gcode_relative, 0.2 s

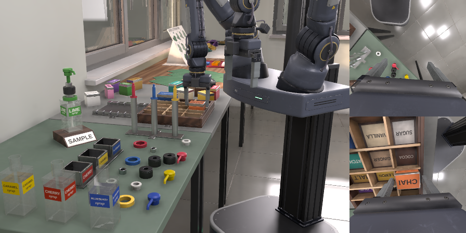R 281 -203 66, -1 0 -100, -72 70 0, 76. L 409 238 259, 0 0 -100, 0 100 0, 110. Base. Camera 1135 1141 495, -46 -84 -29, -87 49 0

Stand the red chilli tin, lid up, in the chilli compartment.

T1 G91 G1 X-3.2 Y-12.6 Z25.1
T2 G91 G1 X0.2 Y0.3 Z-0.2
